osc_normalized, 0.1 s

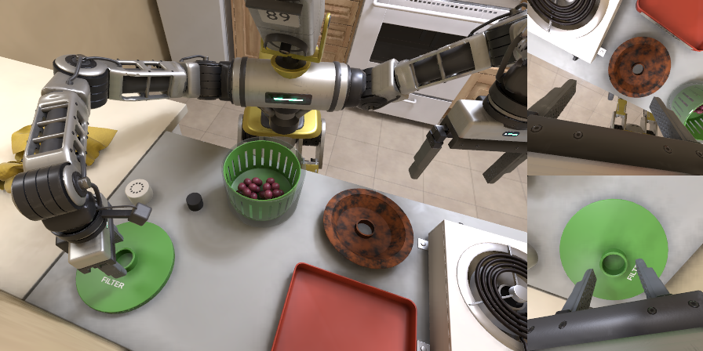R 519 -309 917, 0 -1 -100, 91 42 0, 60. L 409 256 1079, 0 0 -100, 0 -100 0, 110. Base. Camera 697 -37 1415, -61 -2 -79, -6 100 2

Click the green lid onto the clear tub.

[-0.003, 0.004, -0.054, 0.000, 0.000, 0.000, 0.04, 0.000, 0.000, 0.000, 0.000, 0.000, 0.000, -1.00, 0.000, 0.000, 0.000]
